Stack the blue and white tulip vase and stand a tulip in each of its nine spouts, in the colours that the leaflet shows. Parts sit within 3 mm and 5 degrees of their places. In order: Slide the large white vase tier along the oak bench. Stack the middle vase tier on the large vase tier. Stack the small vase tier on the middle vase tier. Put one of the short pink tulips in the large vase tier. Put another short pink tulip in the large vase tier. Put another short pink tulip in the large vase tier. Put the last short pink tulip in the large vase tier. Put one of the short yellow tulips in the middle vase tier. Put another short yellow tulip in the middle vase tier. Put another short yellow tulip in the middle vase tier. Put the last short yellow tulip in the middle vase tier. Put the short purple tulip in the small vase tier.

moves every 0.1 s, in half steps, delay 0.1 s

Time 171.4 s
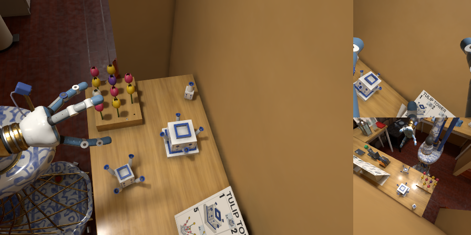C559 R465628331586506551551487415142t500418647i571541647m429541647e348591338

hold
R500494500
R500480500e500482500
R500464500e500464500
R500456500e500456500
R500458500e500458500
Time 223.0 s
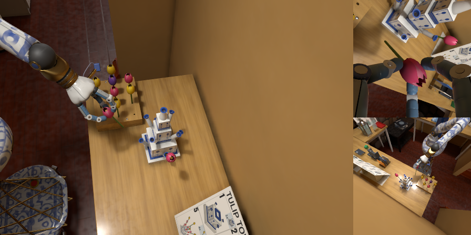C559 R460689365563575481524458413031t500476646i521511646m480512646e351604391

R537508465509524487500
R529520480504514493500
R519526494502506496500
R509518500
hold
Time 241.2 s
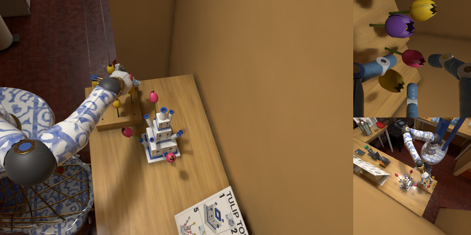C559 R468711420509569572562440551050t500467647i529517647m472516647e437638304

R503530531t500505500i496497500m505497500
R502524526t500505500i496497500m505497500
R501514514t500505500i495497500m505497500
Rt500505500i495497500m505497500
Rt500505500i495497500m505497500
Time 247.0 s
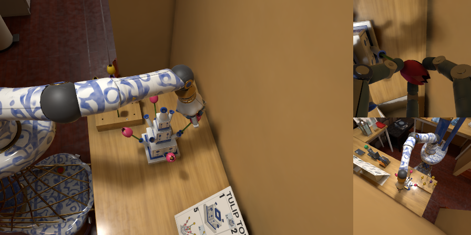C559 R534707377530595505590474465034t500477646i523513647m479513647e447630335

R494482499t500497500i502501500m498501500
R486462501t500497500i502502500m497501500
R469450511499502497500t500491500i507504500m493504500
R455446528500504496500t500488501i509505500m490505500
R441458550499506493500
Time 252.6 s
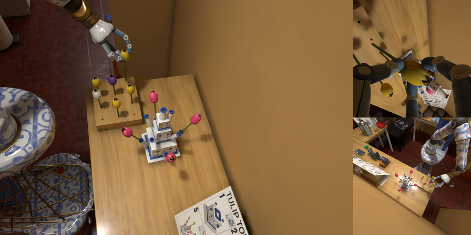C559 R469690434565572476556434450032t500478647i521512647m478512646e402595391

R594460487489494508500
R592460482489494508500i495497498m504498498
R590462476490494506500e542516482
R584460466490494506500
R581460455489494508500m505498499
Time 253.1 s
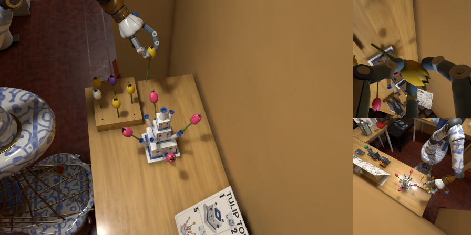C559 R494679428560575472563434460032t500478647i521512647m478512646e413599386

R574460447489494508500
R569462440489494508500
R564462432490494506500
R562464429490496506500i494497498m506497498
R552478435490496506500i495498498m505498498
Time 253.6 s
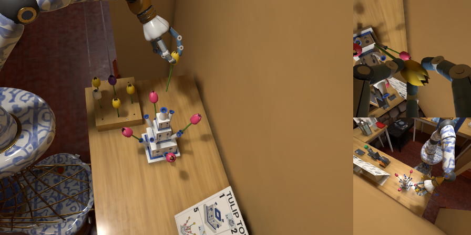C559 R514668412556576467570435470031t500478646i521512647m478513647e421601379

R540496442493496505500t500503499
R521512457496498503500
R503522474
R497518489498500499500
R499508497
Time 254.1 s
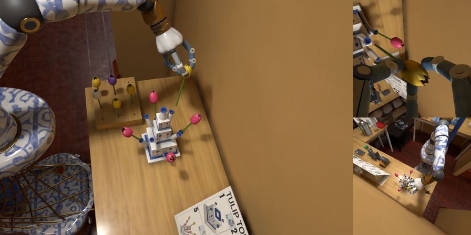C559 R520670400554576465573437475031t500478646i521512647m478513647e423601376

hold
hold
R496510495503502504500
R491522491505504507500
R491526491
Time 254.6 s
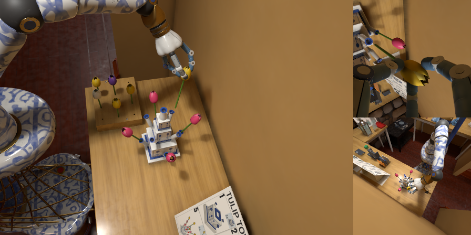C559 R520672399553578465574438473031t500478646i521512647m478513647e424602375

R493524492501500503500
R494524490
R495528488
R496532491497500501500
R494534494495500502500e512512502
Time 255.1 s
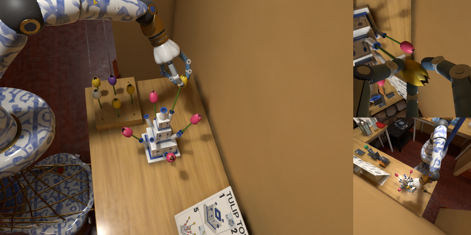C559 R518680396551579465575440472031t500478646i521512647m478513647e424602375

R494534494495500504500
R498530492496500503500
R497518496497500501500
Ri495499498m506497498
hold
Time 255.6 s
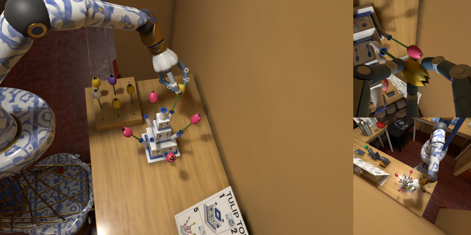C559 R517687395549578462576440475031t500479646i521512647m478513646e426604375

Ri493498498
Ri495498498m504497498
Rt500501500i498499500m502499500
R500498500t500499500i501500500m499500500
Rt500498500i501501500m499501500
R497498501t500497500i502501500m498501500
R490486506t500497500i502501500m498501500
R483470514t500493500i505503500m495503500
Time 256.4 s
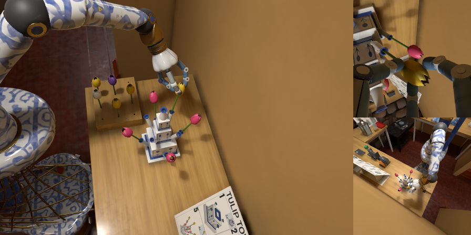C559 R517686395549579462576440475035t500476646i523513647m477514647e425604375

R477450517t500488500i509505500m491505500
R477436517t500488500i509505500m491505500
R485432510m494503500
R494434503m498501500
R498446499
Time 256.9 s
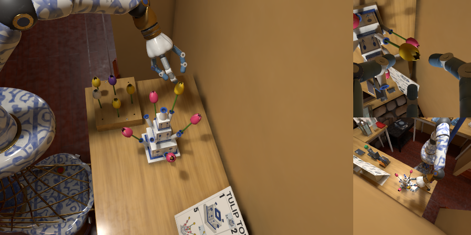C559 R512671399549579463576440475059t500463646i532519647m467519647e419598374

R501462498
R502480501
hold
hold
hold
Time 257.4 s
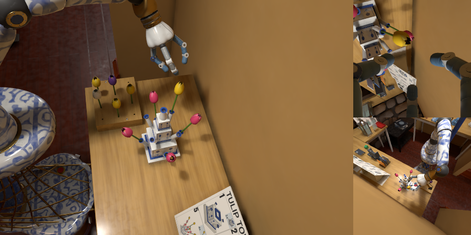C559 R512664399549579463576440475060t500462646i533519647m467519647e418597374

B500498500
B500493500
B500486500
R500498496 B500479500
B500472500
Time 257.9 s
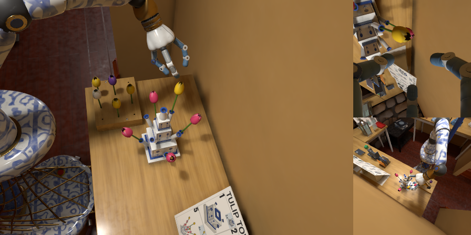C559 R513664393549578462576440475060t500462646i533519647m467519647e420597368

B500465500
B501459500
B501454500
B500449500
B500445499
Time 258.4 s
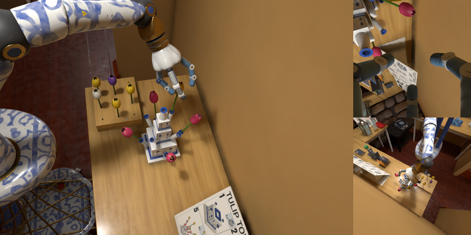C559 R519664370549578462576440475060t500462646i533519647m467519647e425597345

B500442499
B500440500
B500439500
B500438500
B500439500
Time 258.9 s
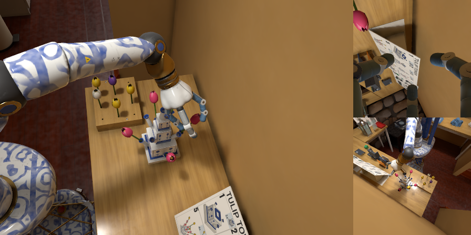C559 R526664337549579462576440475060t500462646i533519647m467519647e433597312

B500442500
B500444500
B500447499
B500451499
B500456500
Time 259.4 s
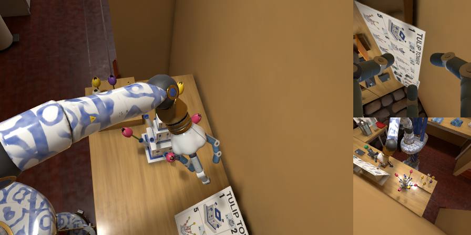C559 R533664307549579462576440474060t500462646i533519647m467519647e440597283

B501462500
B501468500
B500474500
B499482500
B500490500
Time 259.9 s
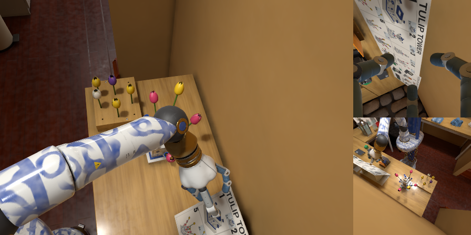C559 R537664291549579462576440474060t500462646i533519647m467519647e443597267

hold
hold
hold
hold
hold
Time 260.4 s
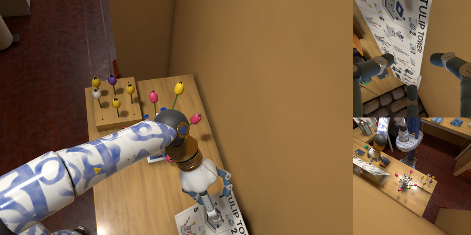C559 R537664291549579462576440475060t500462646i533519647m467519647e444597266

hold
R480508523504496500500
R462516550510492499500
R450520566513490498500
R445524575514488499500
R443524576514488499500
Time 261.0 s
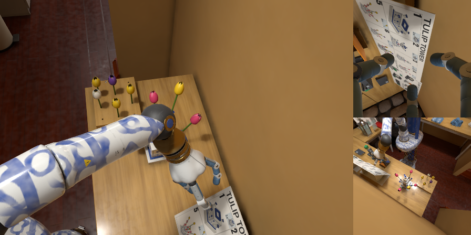C559 R529668303552580471577441475060t500462646i533519647m467519647e439594268

R440526577514488499500
R441526579516488500500
R441526579516488500500
R441526579516486500500
R440526577516486500500
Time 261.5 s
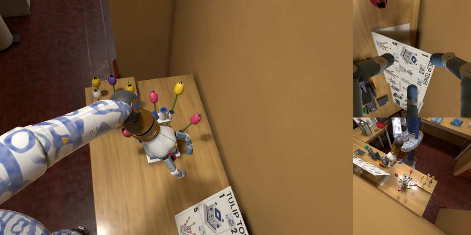C559 R513675325556582489579443476060t500462646i533519647m467519647e433592273

R442526578516488500500e491502516
R442526578514488499500e494506519
R441528579514486499500
R442526578516486500500
R442524578516486500500
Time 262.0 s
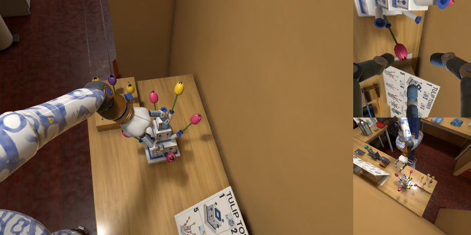C559 R497682348557581507581445478060t500462646i533519647m467519647e430594279

R442526578514486499500
R442528578514488499500
R442526578517488498500
R442526578517486498500
R441526579516486500500
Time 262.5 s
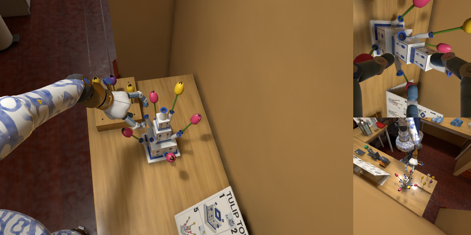C559 R481690371557578526582447480060t500462646i533519647m467519647e426599290

R444526579514486499500e486526538
R442526578515486497500e485528540
R442526578517488498500
R445528577517488498500
R464534569513488498500
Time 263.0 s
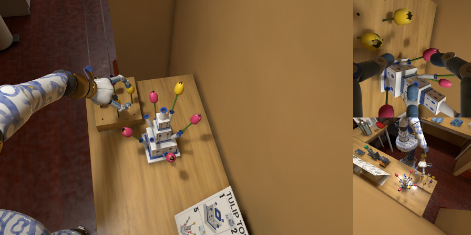C559 R464697393554573543584449482060t500462646i533519647m467519647e421607301

R483540557510492499500
R500538538
R510530524503498499500
R509516509
hold
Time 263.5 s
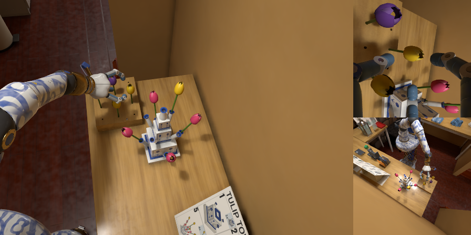C559 R462707405552570549584449483060t500462646i533519647m467519647e421617309

hold
R502498501
hold
R502502501t500503500i497498500m503498500
R511512508t500505500i495497500m505497500
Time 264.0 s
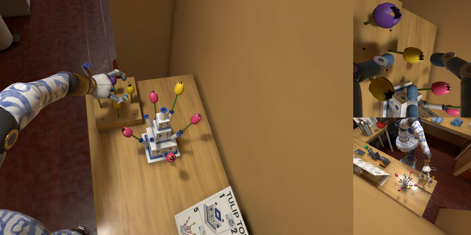C559 R462707406552570550584449483060t500462646i533519647m467519647e421617309

R522524519500498500500
R526532523t500505500i495497500m505497500
R528534524t500505500i495497500m505497500
R524530522501500498500t500505500i495497500m505497500
R517524519t500505500i495497500m505497500
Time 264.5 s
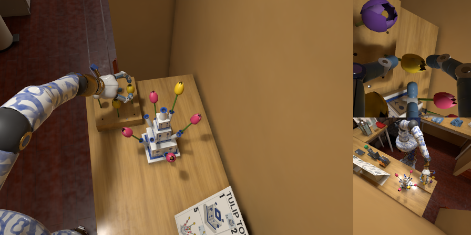C559 R469715411552570550584449484043t500470646i526515647m474515647e425628313

R510512510t500505500i495497500m505497500
Rt500505500i495497500m505497500
Rt500505500i495497499m505497499
R498500499t500501499i496498498m503498498
Rt500504498i493496497m506496497
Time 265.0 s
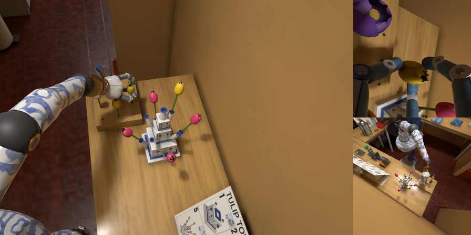C559 R470717413552569550584448484033t500476647i521512647m479512647e425630314

hold
Ri495497498m506497498
R500496500
R500478500
R500458500
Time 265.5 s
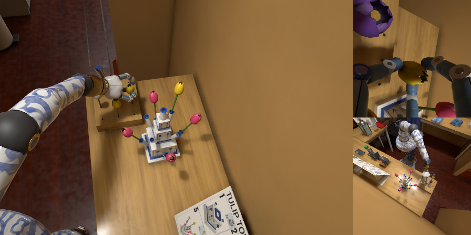C559 R470715413552569550584448484032t500475646i520512647m479512647e425629314

R501438498
R503426499
R511418501501500503500
R524414502502500505500
R539410503503500506500e537482470
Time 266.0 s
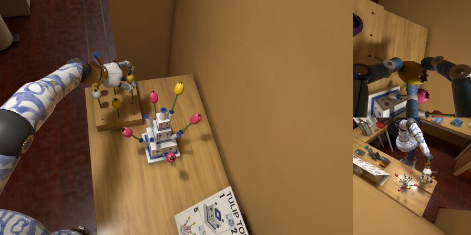C559 R473695413551570551585450483032t500475646i520512647m479512646e428620308

R548410503502500508500
R554410502504500509500
R553412499504500509500
R558416486504500509500
R563426473506500510500
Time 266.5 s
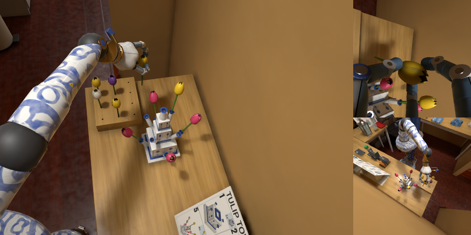C559 R487670412545572553589458482032t500475646i520511647m479512646e438618301

R566438454506500510500
R567452439506498510500
R563466427506498510500
R562476420504500509500e543474425
R561480417504500509500e542480427
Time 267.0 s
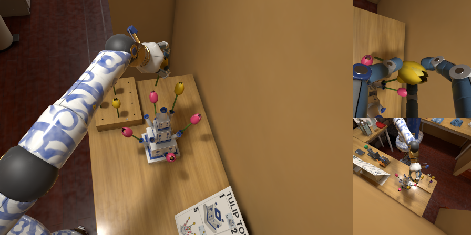C559 R504658394539573557592467480032t500475646i520511647m479512646e448611284

R561482417504500509500e536486429
R559482416504500509500e535492432
R559482416503500511500
R561482417503500511500
R561484417504498509500
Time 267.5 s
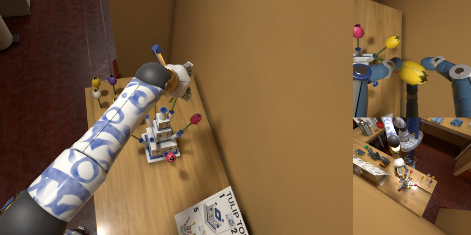C559 R521653371533573560595475479032t500475646i520511647m479512646e457609265

R561488417504498509500
R560494419503500511500
R552520430503500511500
R540548447506500510500e535536457
R521566470504500509500
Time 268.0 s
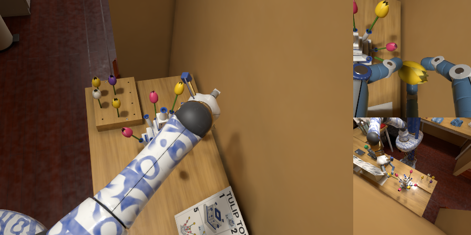C559 R535656351525573564597485479032t500475646i520511647m479512646e465615251

R501570494502500505500
R490556506
R488538505
R493520501
hold
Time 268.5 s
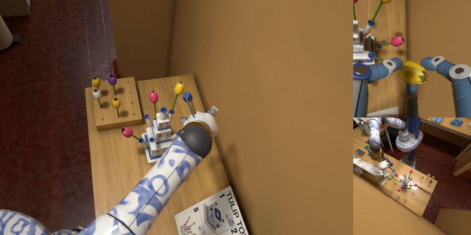C559 R534669351524573564597487479032t500475646i520511647m479512646e467618249

hold
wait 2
R495512504503500504500
R492524507
R492526507502500501500
R490524506
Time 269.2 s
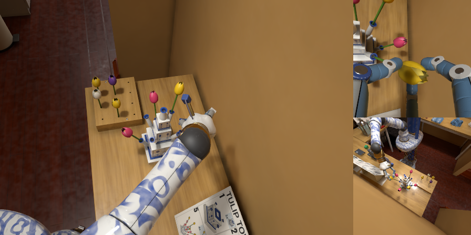C559 R533673352523572565597489478032t500475646i520511647m479512646e468619249

R491526504502500501500
R491528504
R491530504503500504500
R491532504502500505500
R494532503502500505500
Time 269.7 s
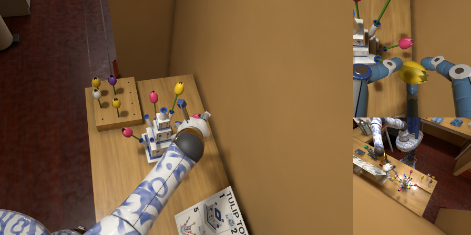C559 R530681354521572566597491478032t500475646i521511647m479512646e469622248

R494530503503500504500
R495516502
Ri495498498m505496498
R500500500
hold
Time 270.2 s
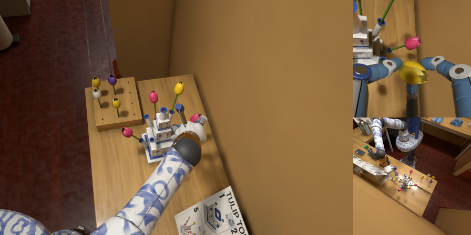C559 R529686354520571567597494478032t500475646i521511647m479512646e470623248

Rt500503499i496499499m504497499
R498498499t500501500i499499500m501499500
Rt500499500i501500500m499500500
Rt500499500i501500500m499501500
R499496497t500498500i502501500m498501500
R496486486t500497500i502502500m498501500
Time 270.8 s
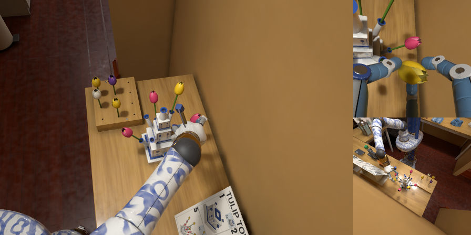C559 R529685354520571567597494478035t500474647i522512647m478513647e470623248

R490472476t500494500i506504500m495503500e495484472
R471462478498500499500t500489500i510506500m491506500
R449462488496498495500t500491500m491505500
R424476513494498490500
R410492535492500489500
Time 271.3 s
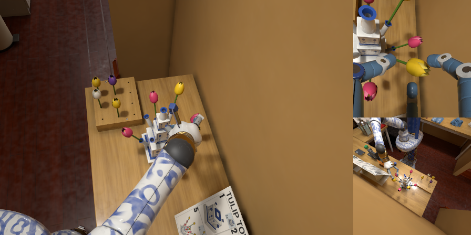C559 R521678350522572566597490479056t500463647i531518647m469518647e463611244

R406498547491500488500
R405498549491500488500
R404498546491500488500
R405502544491500488500
R407510545489500487500
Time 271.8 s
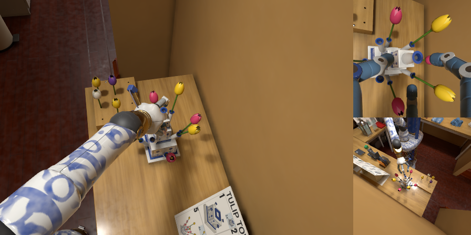C559 R495678363530574560595477480059t500462647i533518647m467519647e442594263

R409518546489500487500e414478574
R412528545491500488500
R413540543491500488500
R416548541490502485500
R419556540490502485500
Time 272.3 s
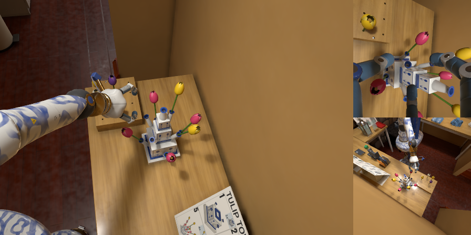C559 R470686376539575553592465483059t500462647i533518647m467519647e418592284

R421558541492500486500e420530572
R426560539492500486500
R446564537492500489500
R467564535495500493500
R490552527497500496500
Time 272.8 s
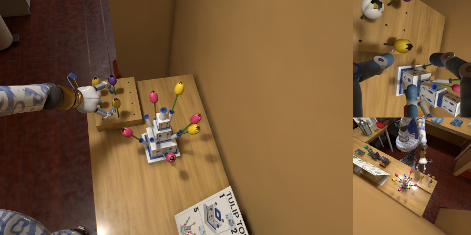C559 R452703386547575547588454486059t500462647i533518647m467519647e402603302

R502536517499500497500
R505518507
hold
hold
hold
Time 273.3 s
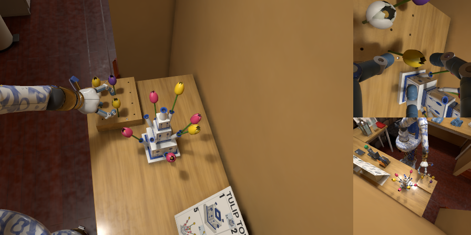C559 R453710390548574546587453486059t500462647i533518647m467519647e400607306

hold
R507510508t500505500i495497500m505497500
R515520515
R517528519t500505500i495497500m505497500
R517526519t500505500i495497500m505497500
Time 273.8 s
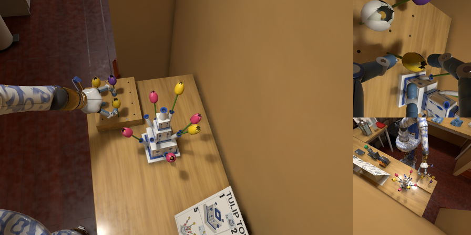C559 R455714392548574546587453486049t500467647i528516647m472516647e402611309

R516522516t500505500i495497500m505497500
R512518511t500505500i495497500m505497500
R506510506t500505500i495497500m505497500
Rt500505500i495497500m505497500
R500498500t500505500i494497500m505497500
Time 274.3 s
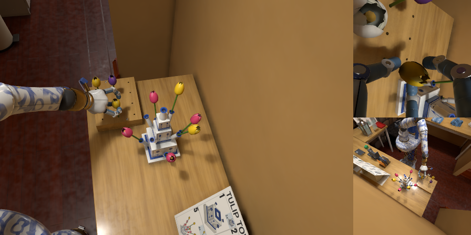C559 R458718395548574546587453486034t500474647i522512647m478512647e404615312

Rt500502500i497499500m501500500
Rt500503498i495497497m505497497
Rt500504498i493496496m507496496
hold
R500496500i495498498
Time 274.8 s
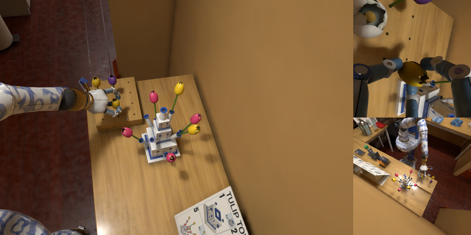C559 R458718395548574547587453486031t500475646i520511646m479511646e404615312

R500480500m506497498
R500460500
R501442498
R503430499
R506424497496496498500
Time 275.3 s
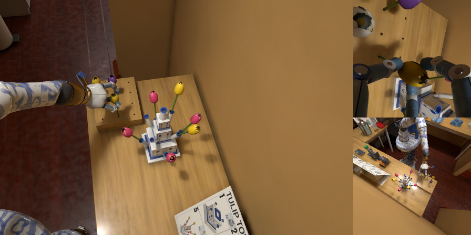C559 R458705395548574547587453486031t500475646i520511646m479511647e408608306

R511422492492492493500
R518422487489486487500
R522422485485482482500
R525424484483480481500
R527426483483480481500
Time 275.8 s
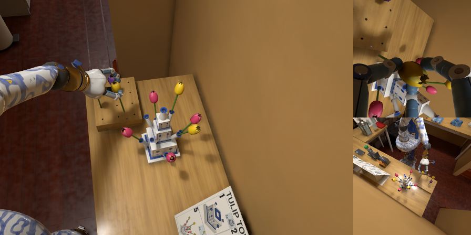C559 R463684391551573545581441504031t500475646i520511646m479511647e413598295

R527426483481480481500
R525428484483480481500
R526448482486482483500
R528472481488486484500
R523498487491492491500
